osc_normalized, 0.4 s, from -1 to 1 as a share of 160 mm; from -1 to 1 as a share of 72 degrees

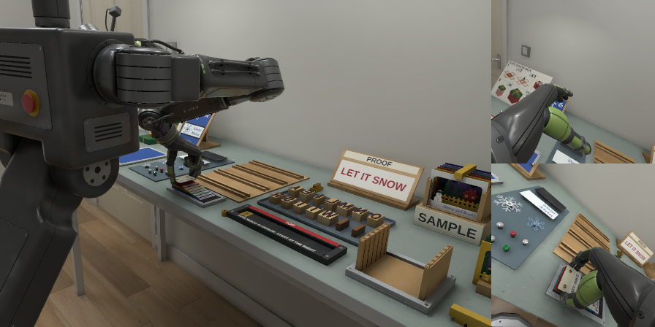R 354 -42 861, 2 0 -100, 97 -26 2, 52, tips 16 12 125, 24 79 125, 7 79 125, -10 42 57, -21 41 52. L 495 152 1175, 51 -69 -51, -86 -43 -26, 96, tips 15 12 123, 21 -106 124, 4 -106 125, -13 -107 122, -28 -104 102. Base. Camera -461 -714 1229, 83 48 -30, 51 -86 4

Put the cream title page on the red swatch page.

[0.001, 0.000, -0.038, 0.000, 0.000, 0.000, 0.22, 0.000, 0.000, 0.000, 0.000, 0.000, 0.000, 0.000, 0.000, 0.000, 0.000, 0.000, 0.000, 0.000, 0.000, 0.000, 0.000, 0.000, 0.000, 0.000, 0.000, 0.000, -1.00, 0.000, 0.000, 0.000, 0.000, 0.000, 0.000, 0.000, 0.000, 0.000, 0.000, 0.000, 0.000, 0.000, 0.000, 0.000, 0.000, 0.000, 0.000]
